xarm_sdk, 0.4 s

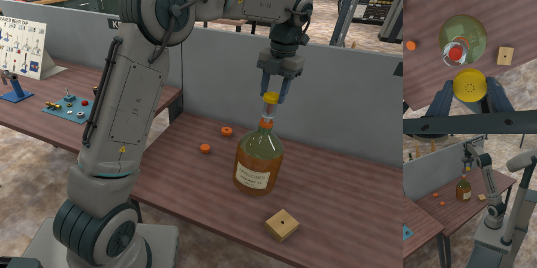R 451 -370 413, -1 1 -100, -67 -74 0, 48. Camera -188 -193 741, 80 3 -60, 6 -100 3
arm.set_servo_cartesian([450.5, -370.3, 413.1, -179.9, 0.5, -41.9])
arm.set_gripper_position(370)

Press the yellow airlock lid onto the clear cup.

arm.set_servo_cartesian([498.7, -387.6, 427.8, -179.7, 0.4, -41.9])
arm.set_gripper_position(293)
